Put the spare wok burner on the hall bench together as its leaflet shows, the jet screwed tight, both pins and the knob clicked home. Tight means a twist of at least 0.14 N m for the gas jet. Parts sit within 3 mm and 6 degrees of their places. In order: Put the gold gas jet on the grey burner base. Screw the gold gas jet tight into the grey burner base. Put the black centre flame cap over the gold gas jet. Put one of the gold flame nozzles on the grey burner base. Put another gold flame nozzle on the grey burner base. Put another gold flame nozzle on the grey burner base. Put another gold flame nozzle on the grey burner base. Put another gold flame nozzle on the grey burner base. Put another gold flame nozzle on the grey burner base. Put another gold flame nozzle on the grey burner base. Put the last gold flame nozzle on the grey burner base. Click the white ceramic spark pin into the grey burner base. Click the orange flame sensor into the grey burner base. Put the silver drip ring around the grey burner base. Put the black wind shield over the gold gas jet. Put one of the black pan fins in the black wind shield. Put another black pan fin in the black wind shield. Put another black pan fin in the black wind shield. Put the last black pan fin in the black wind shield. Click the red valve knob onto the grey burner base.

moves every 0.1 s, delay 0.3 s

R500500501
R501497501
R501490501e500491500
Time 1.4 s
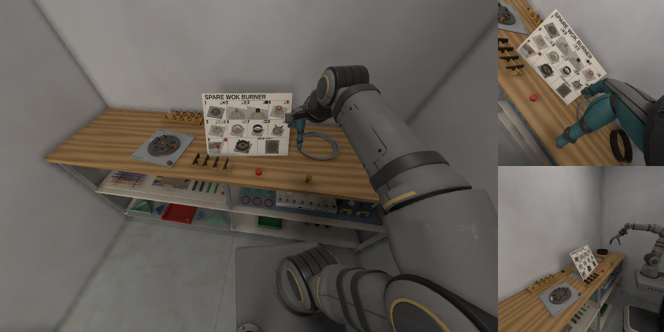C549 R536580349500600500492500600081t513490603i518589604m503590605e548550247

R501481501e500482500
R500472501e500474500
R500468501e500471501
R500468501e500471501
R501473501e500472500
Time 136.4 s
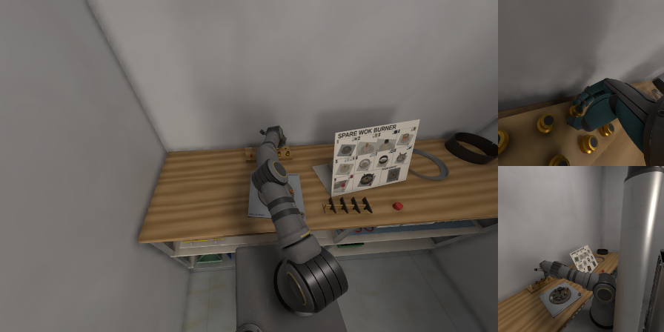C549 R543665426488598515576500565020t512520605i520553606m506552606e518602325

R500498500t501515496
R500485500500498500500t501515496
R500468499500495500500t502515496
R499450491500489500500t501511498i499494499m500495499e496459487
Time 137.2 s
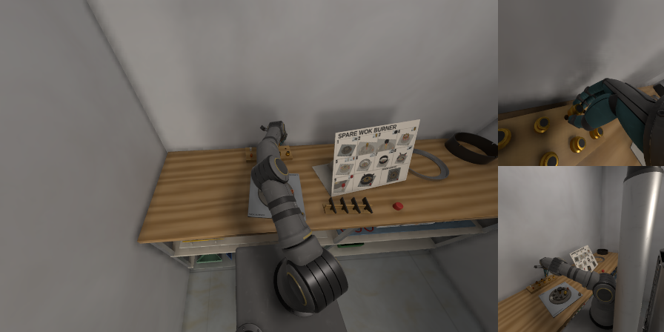C549 R543656425487598514572500570017t512523605i520552606m505552605e517596323

R487485428499463500500t502515495
R486492426499461500500
R485495426499459500500
R486495426499458500500
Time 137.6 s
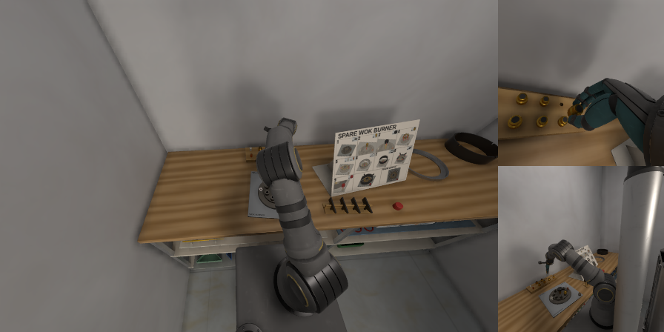C549 R541643408483598509545499589016t512523605i520551605m506551605e519571311

R486496427500458500500
R487497427500459500500
R487499427500461501500
R487502427499464501500
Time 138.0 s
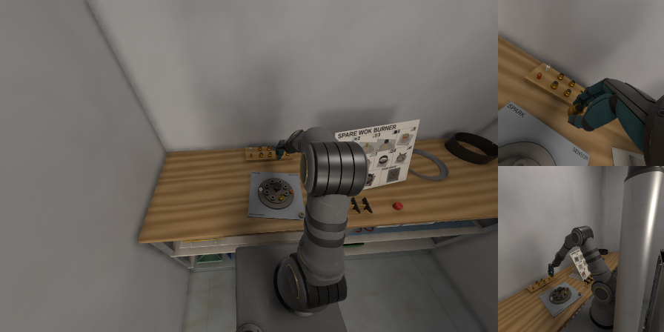C549 R536642384481598500503500600016t512523604i520552605m506551605e536554295

R488506429499467501500
R489520438499471501500
R491533450499476501500
R495541468498484501500
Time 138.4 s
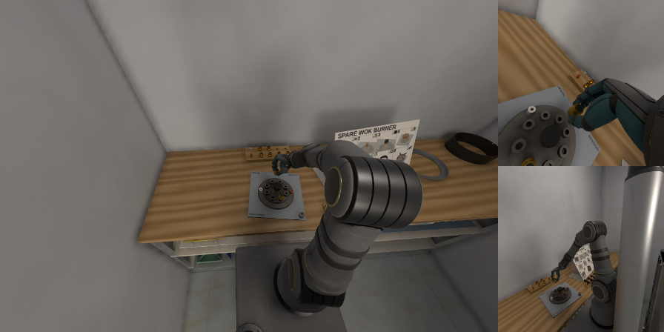C549 R532642360483598493461500592016t512523604i520552605m506551605e542549281

R498539484
R500527494t500510497i499494498m499496498
R500515498500499500500
hold
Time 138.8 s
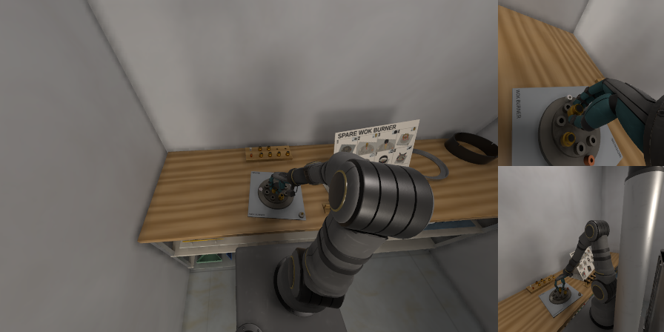C549 R529651345485598489439500579016t512523604i520552605m506551605e542548278

Rt501511498
hold
hold
R500500501
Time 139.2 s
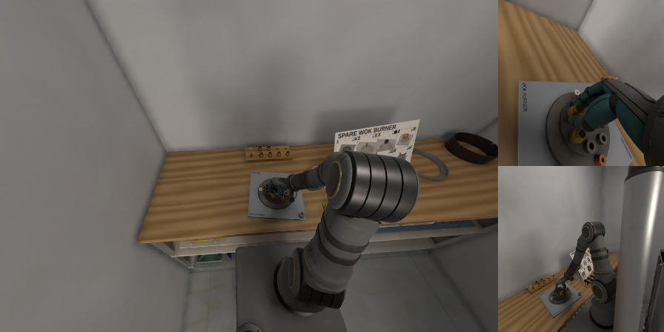C549 R529657343485598488438500578017t512522604i520551605m505551605e543550283

R500500502501500500500
R499501502
R500502502
R500505501
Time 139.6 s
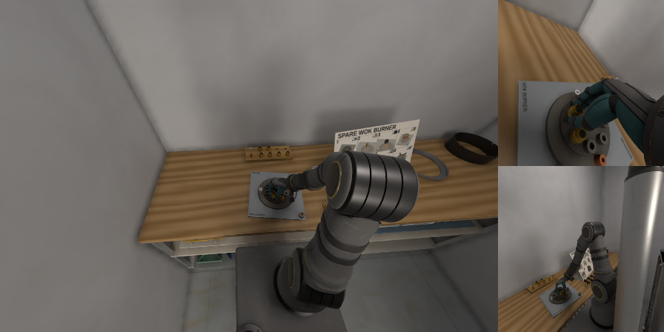C549 R529657344485598488438500578017t512522605i520551605m505551605e543550284

R501507500
R500509500
R500509500
R500507500
